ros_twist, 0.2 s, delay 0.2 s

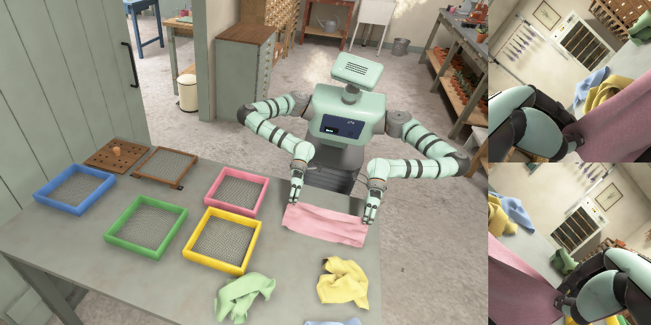R 654 -122 96, 44 0 -90, 90 0 44, 0, tips 14 35 103, 18 47 104, 4 45 104. L 654 133 96, 45 0 -89, -89 0 -45, 0, tips 13 -36 103, 17 -46 105, 3 -45 104. Base. Camera 1404 -91 858, -74 -22 -63, -32 94 4

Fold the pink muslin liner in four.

right_twist: {linear: {x: -0.088, y: 0.001, z: -0.077}, angular: {x: -0.01, y: -0.18, z: 0.00}}
right_gripper: {position: 0.000}
right_thumb: {thumb_x: 0.000, thumb_y: 0.000, thumb_z: 0.000}
right_index: {index_x: 0.000, index_y: 0.000, index_z: 0.000}
right_middle: {middle_x: 0.000, middle_y: 0.000, middle_z: 0.000}
left_twist: {linear: {x: -0.087, y: 0.002, z: -0.078}, angular: {x: 0.01, y: -0.21, z: 0.00}}
left_gripper: {position: 0.000}
left_thumb: {thumb_x: 0.000, thumb_y: 0.000, thumb_z: 0.000}
left_index: {index_x: 0.000, index_y: 0.000, index_z: 0.000}
left_middle: {middle_x: 0.000, middle_y: 0.000, middle_z: 0.000}
cmd_vel: {linear: {x: 0.000, y: 0.000}, angular: {z: 0.00}}
